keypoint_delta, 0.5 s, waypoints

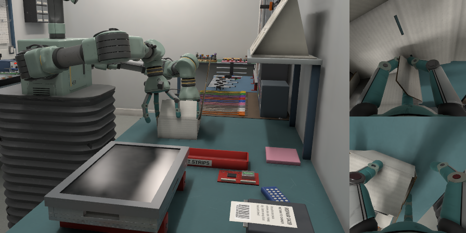R -46 323 1309, 15 98 -14, -94 19 29, 110, tips 0 -66 146, 52 30 146, -52 34 146. L 71 387 1480, 7 99 -9, -5 10 99, 0, tips 0 7 145, 4 -7 145, -7 -5 146. Base. Camera 404, 0 24 97, 100 -1 0

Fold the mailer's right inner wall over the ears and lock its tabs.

R508510507478509515507494495t500518501i500500500m494484499 L501521498494500500494500500t500488495i487512491m514510490 B500500500
